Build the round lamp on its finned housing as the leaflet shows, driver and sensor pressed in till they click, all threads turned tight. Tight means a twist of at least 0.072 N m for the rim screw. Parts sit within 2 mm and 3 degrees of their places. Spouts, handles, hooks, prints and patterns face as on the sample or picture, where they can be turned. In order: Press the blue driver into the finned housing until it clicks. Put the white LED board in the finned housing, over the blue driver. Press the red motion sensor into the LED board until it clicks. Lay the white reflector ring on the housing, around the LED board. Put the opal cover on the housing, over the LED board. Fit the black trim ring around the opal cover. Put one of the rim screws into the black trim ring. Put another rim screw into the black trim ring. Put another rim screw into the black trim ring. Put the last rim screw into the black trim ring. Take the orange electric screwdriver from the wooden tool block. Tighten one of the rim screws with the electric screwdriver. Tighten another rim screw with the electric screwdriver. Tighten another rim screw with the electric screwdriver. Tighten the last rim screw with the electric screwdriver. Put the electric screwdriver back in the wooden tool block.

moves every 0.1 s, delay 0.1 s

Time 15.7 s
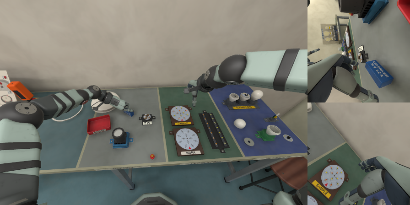C547 R538596349500600499494501600081t513490603i518589604m503590605r489590602e578517273 L455637366534579551417500556058t512509603i513414605m505463562r491466556e407564296

hold
hold
L500499499
hold
hold
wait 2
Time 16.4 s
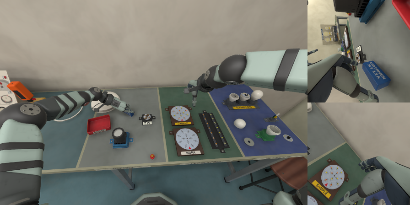C547 R538596349500600499494501600081t513490603i518589604m503590605r489590602e578517273 L455639366535579551418500557059t512509603i513414605m505463562r491466556e407566296

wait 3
L500503499t500499501i499500500
L500508499
L500511498
L500512498499500500500
L500512498
L501509499
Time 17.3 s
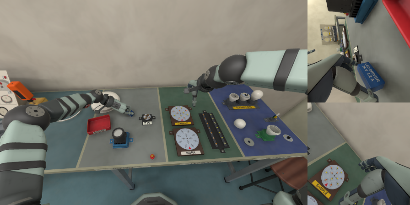C547 R538596349500600499494501600081t513490603i518589604m503590605r489590602e578517273 L455643366535579550418500557058t512508604i512414605m505463562r491466556e408569297

L500505499
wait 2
Lt500496501i500502501
Lt500493501i500505501
hold
Lt500500501i500504500
Lt500498501i501502501
